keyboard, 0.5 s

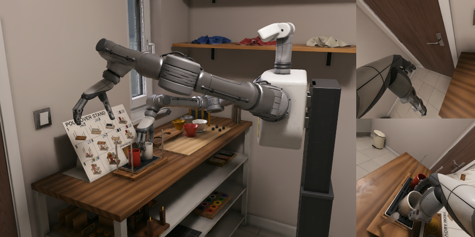R -162 603 1620, 1 100 -1, -52 0 -85, 49, tips 13 18 134, 26 83 135, 7 83 135, -11 47 60. L -304 335 1192, 0 100 0, 90 -1 43, 104, tips 9 10 133, 25 -112 135, 7 -113 135, -11 -113 131. Base. Camera 1564, 0 27 96, 100 1 0

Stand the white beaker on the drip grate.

R> d1 f2 z3 thumb 0 -33 8 index 2 19 3 middle 0 17 4
